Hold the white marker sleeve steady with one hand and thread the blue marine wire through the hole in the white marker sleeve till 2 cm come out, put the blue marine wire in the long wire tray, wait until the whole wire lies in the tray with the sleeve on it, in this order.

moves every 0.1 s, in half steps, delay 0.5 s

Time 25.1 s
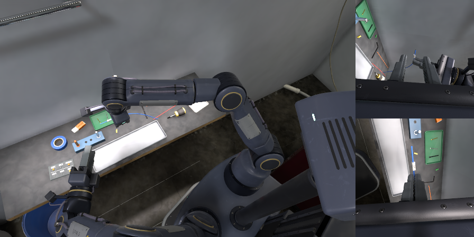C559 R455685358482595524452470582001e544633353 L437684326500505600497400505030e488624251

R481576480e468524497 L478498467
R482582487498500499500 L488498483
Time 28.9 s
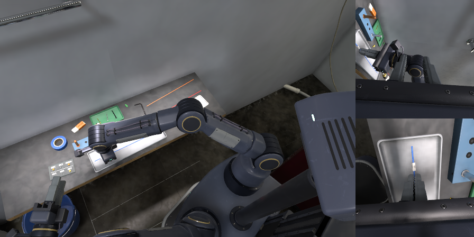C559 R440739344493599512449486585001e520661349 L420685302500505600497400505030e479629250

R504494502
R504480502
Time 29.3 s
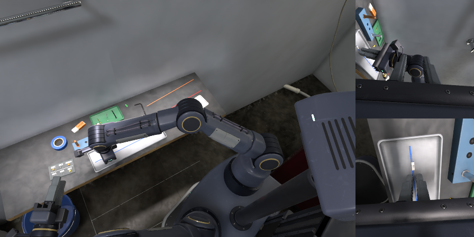C559 R440739344493599512448486585013e520661349 L420685302500505600497400505030e479629250

R506438501501500503500
R512426499501498512500
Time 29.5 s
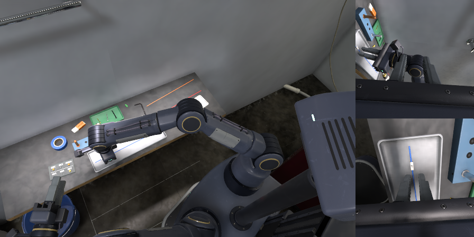C559 R440739344493599512448486585014e520661349 L420685302500505600497400505030e479629250

R517424497501496521500
R521428497503494526500
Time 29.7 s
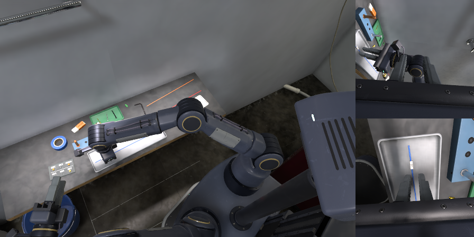C559 R440738345493599512448486585014e520660349 L420685302500505600497400505030e479629250

R524436496505494527500
R522448495504496524500
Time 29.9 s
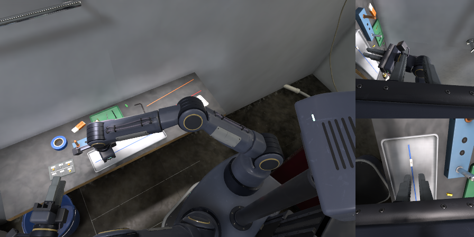C559 R441733344493599512449486585014e521659350 L420685302500505600497400505030e479629250

R519456498503496521500
R514466498501496516500
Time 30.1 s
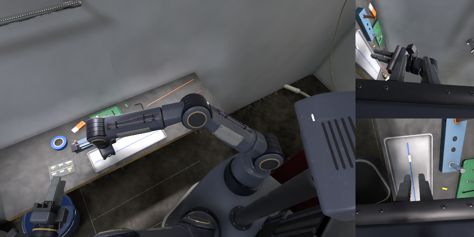C559 R441725344489599513449483584014e524653350 L420685302500505600497400505030e479629250

R513474497501498512500
R510484498501500507500
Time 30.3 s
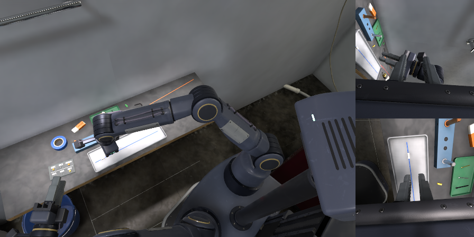C559 R443717344479597513449478583014e531645352 L421685302500505600497400505030e479629250

R504494500
hold
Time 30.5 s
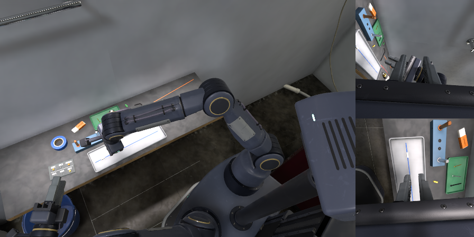C559 R445712343470594514450471582014e538638353 L421685302500505600497400505030e479630250

hold
hold
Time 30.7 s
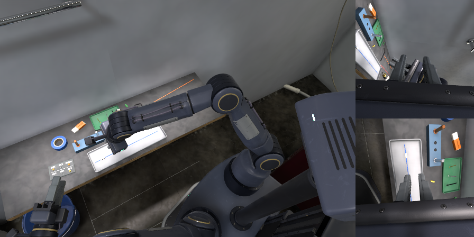C559 R447708343464592514450468581014e542634353 L421685302500505600497400505030e479630250

hold
hold
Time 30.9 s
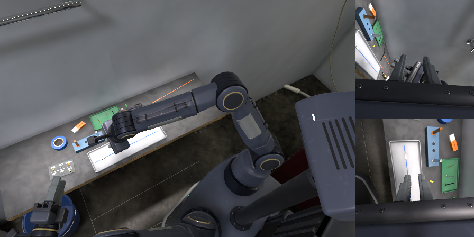C559 R448706343461591515451466580014e544633353 L420685302500505600497400505030e479630250

hold
hold
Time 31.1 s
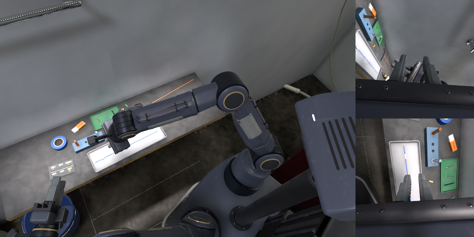C559 R448706343461591515451466580014e544633353 L420685302500505600497400505030e479630250

hold
hold
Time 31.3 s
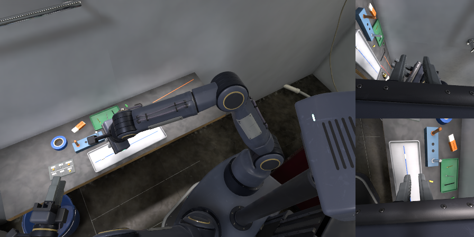C559 R448706343461591515451466580014e544633353 L420685302500505600497400505030e479630250

hold
hold
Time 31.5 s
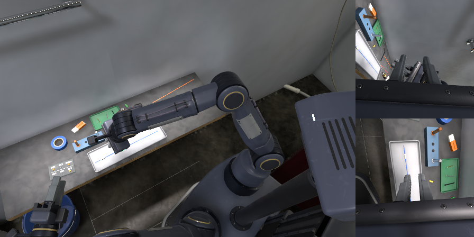C559 R448706343461591515451466580014e544633353 L420685302500505600497400505030e479630250

hold
hold
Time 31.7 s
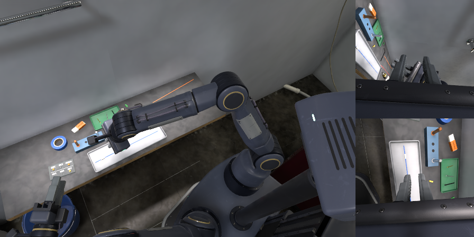C559 R448706343461591515451466580014e544633353 L420685302500505600497400505030e479630250

hold
hold
